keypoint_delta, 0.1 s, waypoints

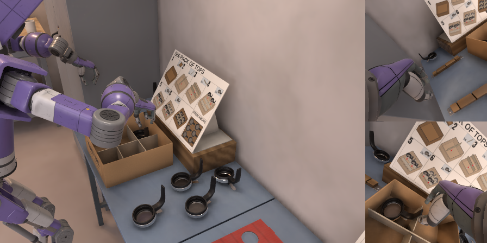R -152 720 1124, 0 100 0, 88 0 48, 23, tips 15 20 124, 15 72 125, 6 45 66, -10 41 60. L -453 670 1416, 3 100 0, -89 3 -45, 22, tips 15 -29 125, 21 -65 125, 4 -66 125, -12 -66 122. Base. Camera 859, 0 54 84, 100 0 0

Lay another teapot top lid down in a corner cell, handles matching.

R500462500496500498504500502t500500500i500502500m500499508r500499505 L500500500496500498504500502t500500500i500500500m500500500r500501500 B500500500
